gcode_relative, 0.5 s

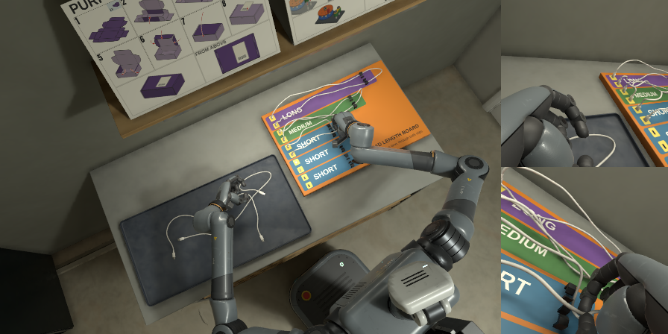R 569 -355 51, 0 1 -100, 91 -42 -1, 0, tips 18 39 107, 24 51 108, 6 44 65, -13 42 57. L 599 78 114, -35 -68 -64, -93 32 18, 9, tips 17 -28 107, 26 -65 109, 6 -44 75, -13 -40 67. Base. Camera 286 218 1508, 25 -14 -96, -63 -77 -5

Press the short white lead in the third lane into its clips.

T1 G91 G1 X0.0 Y0.0 Z0.0 A0.0 B0.0 C0.0 S6.9
T1 M100 (thumb) -0.7 -8.4 1.4
T1 M100 (index) 1.7 10.4 1.9
T1 M100 (middle) 0.0 0.4 6.8
T1 M100 (ring) 0.3 -1.0 6.2
